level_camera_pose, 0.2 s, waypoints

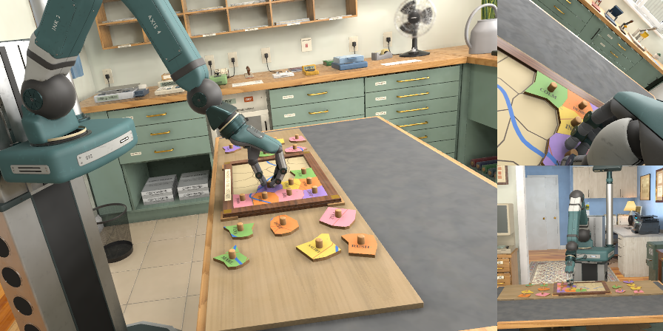R 5 337 822, 1 100 3, 97 0 -24, 7, tips 16 35 125, 24 56 125, 7 57 125. Camera 377, -4 34 94, 99 12 0
R501584456501600503597500476007t500500500i500500500m500500500

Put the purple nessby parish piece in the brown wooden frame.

R501582455501600503597500476013t500497500i500504500m500504500
